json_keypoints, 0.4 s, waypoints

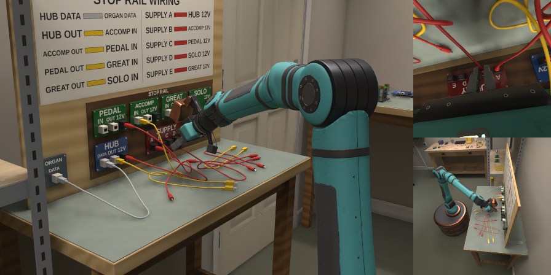R 742 -423 939, 76 -9 -64, 12 99 0, 10. Base. Camera -80 788 1374, 49 -83 -27, -86 -51 1
{"arm": {"points": [650.2, -411.8, 1016.0, 740.2, -437.8, 939.4, 743.8, -408.2, 939.4]}, "base": [0.0, 0.0, 0.000]}

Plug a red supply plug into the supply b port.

{"arm": {"points": [665.4, -413.4, 1016.2, 755.9, -434.5, 939.6, 758.3, -414.6, 939.6]}, "base": [-0.1, 0.0, 0.000]}
